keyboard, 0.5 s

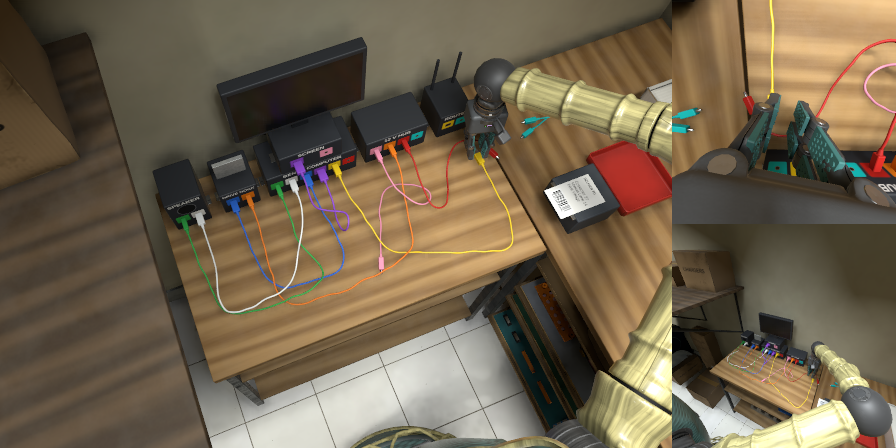R 320 1247 716, 3 100 -9, -99 2 -11, 21. Camera 1320, -1 92 38, 100 1 0

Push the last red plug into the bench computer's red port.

> d22 f16 w26 k1 q27 j1
